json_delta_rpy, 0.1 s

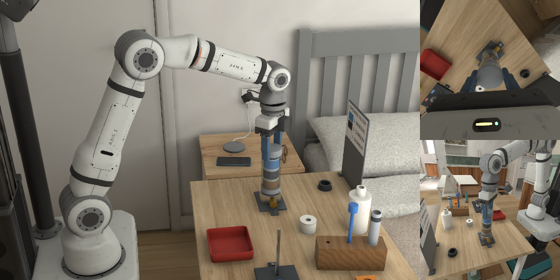R 571 132 950, 0 0 -100, 71 70 0, 55. Camera 211 -1063 1612, 14 88 -45, 99 -17 -3

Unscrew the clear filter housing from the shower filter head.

{"arm": {"rotation": {"roll": -0.1, "pitch": 0.0, "yaw": 12.2}, "grip": 0.41}}
